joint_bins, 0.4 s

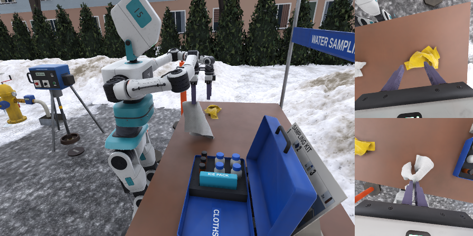R joints 98 8 -80 92 -81 100 -94, 397 28 242, 0 0 -100, 0 -100 0, 8. L joints 110 59 -114 92 100 -83 -157, 487 368 158, 1 0 -100, 12 99 0, 70. Torso joints 391. Base. Camera 479 -1127 667, -15 90 -42, 99 14 -5

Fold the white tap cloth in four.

122 126 124 145 126 121 152 12 128 128 128 128 128 128 128 139 128 128 128 128
